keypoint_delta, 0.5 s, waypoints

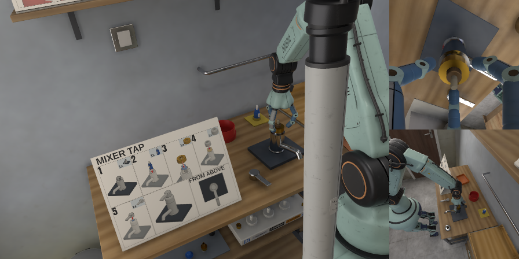R 256 636 924, 0 100 1, 37 1 -93, 59, tips 0 -38 147, 32 18 147, -33 19 146. Base. Camera 777, -6 56 83, 99 11 0

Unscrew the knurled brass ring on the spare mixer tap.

R500511500503500494497500506t500507500i494497500m505497500
